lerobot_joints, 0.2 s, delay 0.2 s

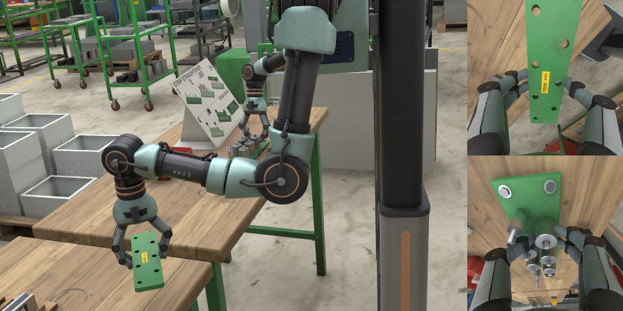R joints -1 52 52 76 -74 157, 336 -595 52, 5 29 -96, -97 24 3, 27, tips 0 -22 145, 12 21 146, -12 21 146. L joints 5 11 99 11 -104 25, 442 292 120, 0 0 -100, -92 -39 0, 52, tips 0 38 145, 12 -31 147, -12 -31 147. Torso joints 916. Base. Camera 13 1227 722, 20 -91 -37, -98 -18 -11
{"right_j1.pos": -1.2, "right_j2.pos": 51.9, "right_j3.pos": 51.7, "right_j4.pos": 75.5, "right_j5.pos": -73.9, "right_j6.pos": 156.6, "right_grip.pos": 21, "right_thumb_x.pos": 0.0, "right_thumb_y.pos": -22.5, "right_thumb_z.pos": 145.0, "right_index_x.pos": 11.5, "right_index_y.pos": 21.1, "right_index_z.pos": 145.9, "right_middle_x.pos": -11.5, "right_middle_y.pos": 21.2, "right_middle_z.pos": 146.4, "left_j1.pos": 5.1, "left_j2.pos": 10.9, "left_j3.pos": 99.5, "left_j4.pos": 11.4, "left_j5.pos": -104.4, "left_j6.pos": 24.6, "left_grip.pos": 41, "left_thumb_x.pos": 0.0, "left_thumb_y.pos": 37.8, "left_thumb_z.pos": 145.1, "left_index_x.pos": 11.5, "left_index_y.pos": -31.0, "left_index_z.pos": 146.7, "left_middle_x.pos": -11.5, "left_middle_y.pos": -31.1, "left_middle_z.pos": 146.5, "t1.pos": 916.3, "forward.pos": 0.0, "left.pos": 0.0, "turn_left.pos": 0.0}

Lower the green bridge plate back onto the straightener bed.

{"right_j1.pos": -1.8, "right_j2.pos": 52.2, "right_j3.pos": 52.7, "right_j4.pos": 75.8, "right_j5.pos": -73.8, "right_j6.pos": 155.9, "right_grip.pos": 31, "right_thumb_x.pos": 0.0, "right_thumb_y.pos": -30.2, "right_thumb_z.pos": 145.3, "right_index_x.pos": 11.5, "right_index_y.pos": 28.7, "right_index_z.pos": 146.2, "right_middle_x.pos": -11.5, "right_middle_y.pos": 29.3, "right_middle_z.pos": 146.5, "left_j1.pos": 5.1, "left_j2.pos": 10.9, "left_j3.pos": 99.9, "left_j4.pos": 11.4, "left_j5.pos": -104.9, "left_j6.pos": 24.7, "left_grip.pos": 29, "left_thumb_x.pos": 0.0, "left_thumb_y.pos": 9.8, "left_thumb_z.pos": 137.6, "left_index_x.pos": 11.5, "left_index_y.pos": -8.4, "left_index_z.pos": 140.5, "left_middle_x.pos": -11.5, "left_middle_y.pos": -5.5, "left_middle_z.pos": 137.8, "t1.pos": 916.6, "forward.pos": 0.0, "left.pos": -0.1, "turn_left.pos": 0.0}
